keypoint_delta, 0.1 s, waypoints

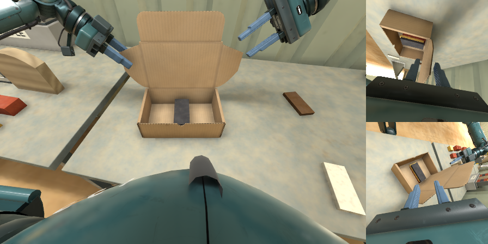R 163 164 384, -78 60 -17, -62 -73 28, 36. L -162 226 422, 71 71 1, -2 1 100, 36. Base. Head 6 51. Camera 1257, 0 78 63, 100 0 0

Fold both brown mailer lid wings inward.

R513498509475473489492487530 L500499500500501500500501500 B500500500 E502496
